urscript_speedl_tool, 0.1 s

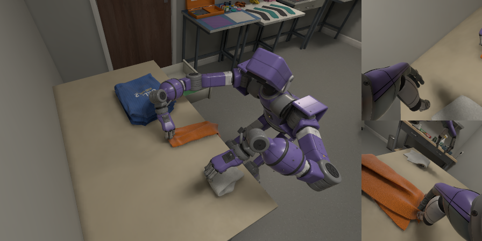R -44 874 715, 0 100 0, 44 0 -90, 1, tips 16 40 122, 20 56 125, 5 57 124, -12 53 122. L 151 750 418, -13 99 -5, 94 14 32, 43, tips 15 -18 124, 21 -76 126, 4 -76 126, -13 -76 122. Base. Camera 1697, 1 73 69, 100 -2 0

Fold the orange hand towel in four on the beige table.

speedl(in_tool([-0.001, 0.001, -0.025, 0.00, 0.00, 0.00]), a=5) # right
rq_move(255) # right
set_thumb([-0.001, 0.012, -0.001]) # right
set_index([0.000, 0.000, 0.000]) # right
set_middle([0.000, 0.000, 0.000]) # right
set_ring([0.000, 0.000, 0.000]) # right
speedl(in_tool([0.000, 0.000, 0.000, 0.00, 0.00, 0.00]), a=5) # left
rq_move(141) # left
set_thumb([0.000, 0.000, 0.000]) # left
set_index([0.000, 0.000, 0.000]) # left
set_middle([0.000, 0.000, 0.000]) # left
set_ring([0.000, 0.000, 0.000]) # left
set_base([0.000, 0.000, 0.00])
